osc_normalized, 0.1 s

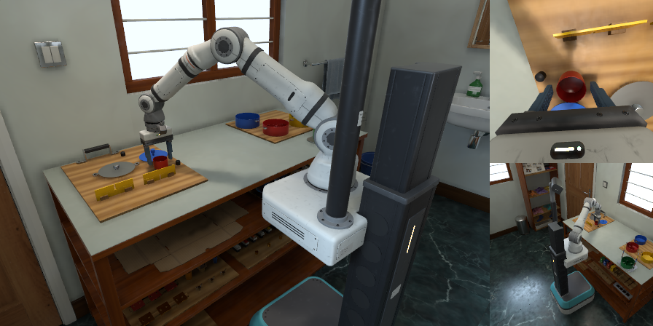R 609 336 43, 0 0 -100, -2 100 0, 73. Base. Camera -453 713 541, 72 -54 -43, -60 -80 -1

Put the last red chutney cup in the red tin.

[0.000, -0.003, -0.002, 0.000, 0.001, -0.014, 0.16, 0.000, 0.000, 0.000]
